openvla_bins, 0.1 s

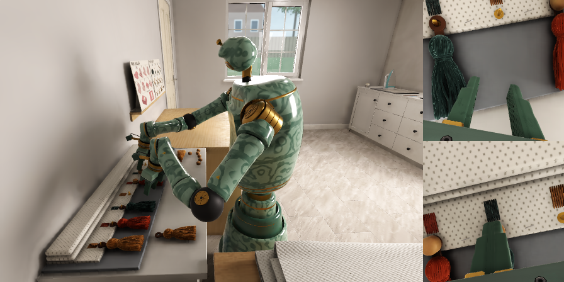R -360 131 1059, -33 88 34, -3 -37 93, 0. L -250 195 864, -33 81 48, 38 -35 86, 34. Base. Camera 1350, -1 -93 -37

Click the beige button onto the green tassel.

129 122 130 128 128 128 0 137 120 147 129 141 135 80 128 128 128
